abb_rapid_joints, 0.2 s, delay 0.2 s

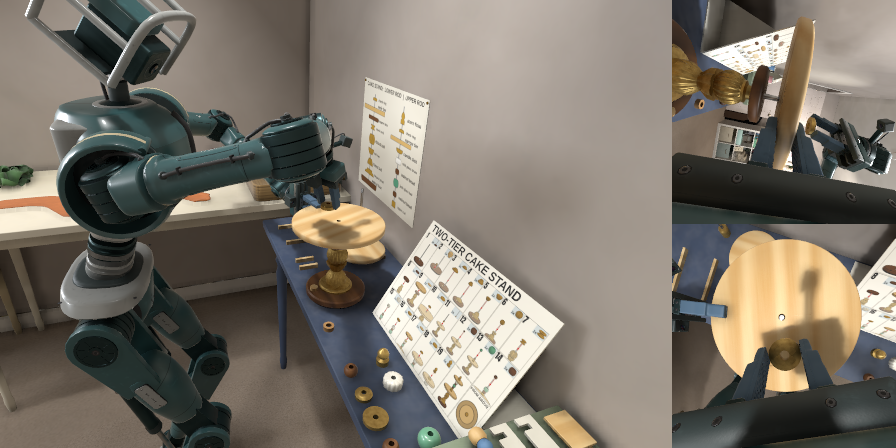R joints 109 24 -103 104 93 -64 -139, 466 -3 306, 26 23 -94, 64 -77 -2, 37. L joints 65 61 -102 100 29 38 -55, 466 126 223, 35 -94 1, 1 1 100, 18. Torso joints 418. Base. Camera 230 -950 735, 24 86 -45, 97 -24 4
T_ROB_R: MoveAbsJ [109.1,23.7,-103.4,104.1,93.2,-64.5,-138.6], vmax, fine, tool0;
T_ROB_R: g_MoveTo 36.8;
T_ROB_L: MoveAbsJ [65.4,60.9,-102.3,99.7,29.4,38.4,-55.0], vmax, fine, tool0;
T_ROB_L: g_MoveTo 17.9;
Set_torso [418.1];
Set_base [0.0,0.0,0.0];

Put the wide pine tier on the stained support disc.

T_ROB_R: MoveAbsJ [109.2,23.7,-103.4,104.1,93.2,-64.5,-138.6], vmax, fine, tool0;
T_ROB_R: g_MoveTo 24.8;
T_ROB_L: MoveAbsJ [62.3,58.8,-102.0,96.3,30.1,41.1,-57.5], vmax, fine, tool0;
T_ROB_L: g_MoveTo 6.8;
